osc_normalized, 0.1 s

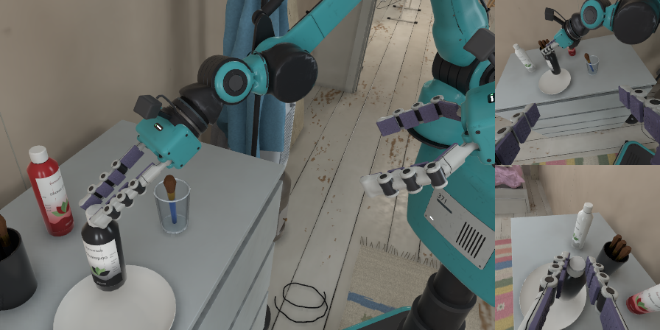R 817 -63 1214, 81 24 -54, 29 -96 1, 26. L 501 94 1337, 57 -58 -58, -69 -72 4, 116. Camera 809 409 1618, -33 -73 -60, -92 38 5

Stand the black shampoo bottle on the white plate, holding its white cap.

[0.005, 0.026, -0.035, 0.000, 0.000, 0.000, 1.00, 0.000, 0.000, 0.000, 0.000, 0.000, 0.000, -1.00]
